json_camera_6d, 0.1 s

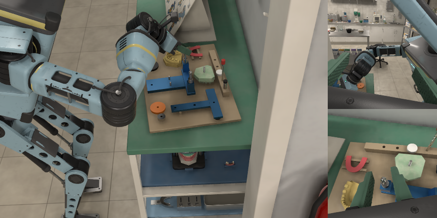R 73 -209 1440, 70 25 67, 44 58 -69, 30. L -146 -582 1369, -11 75 -65, -96 8 26, 110. Camera 990, -6 -71 -70
{"right": {"position": [0.073, -0.209, 1.440], "rotation": [0.554, -0.778, -0.296, 0.444, 0.577, -0.686], "gripper": 0.030}, "left": {"position": [-0.146, -0.582, 1.369], "rotation": [-0.252, -0.653, -0.714, -0.961, 0.084, 0.262], "gripper": 0.110}}

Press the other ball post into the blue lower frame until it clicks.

{"right": {"position": [0.074, -0.195, 1.453], "rotation": [0.485, -0.784, -0.388, 0.444, 0.603, -0.663], "gripper": 0.030}, "left": {"position": [-0.146, -0.582, 1.369], "rotation": [-0.252, -0.653, -0.714, -0.961, 0.084, 0.262], "gripper": 0.110}}
